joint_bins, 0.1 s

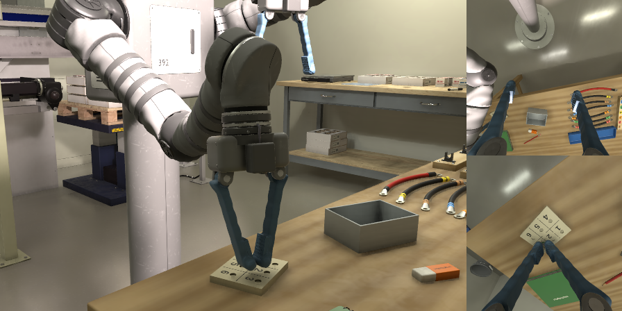R joints 48 -6 32 82 93 143 117, 617 -408 37, 14 -9 -99, 49 87 -1, 4. L joints 111 17 -89 105 -105 111 -158, 416 -12 266, 0 0 -100, 49 87 0, 124. Camera 931 -880 299, -58 79 -22, 80 60 1

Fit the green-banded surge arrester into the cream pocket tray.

128 129 128 126 131 125 131 11 128 128 128 128 128 128 128 255
